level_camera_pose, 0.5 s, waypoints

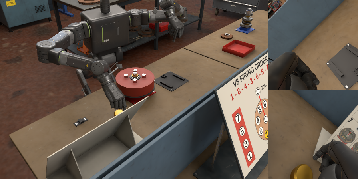R -98 755 906, 0 100 0, 65 0 -76, 46, tips 15 5 125, 15 88 126, 6 43 74, -10 40 66, -21 39 59. L 229 596 1360, 0 100 1, -57 -1 82, 0, tips 21 -44 81, 18 -48 125, 6 -44 74, -10 -40 66, -22 -39 60. Base. Camera 1639, -1 58 81, 100 3 0
R476689476500600500565500424046t500500500i500500500m500500500r500500500l500500500 L557649590500600501443499582000t500500500i500500500m500500500r500500500l500500500 B500500500

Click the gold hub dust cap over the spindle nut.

R476698477500600499565500424046 L557649590500600501444499583000t501500500i500501500r500500501
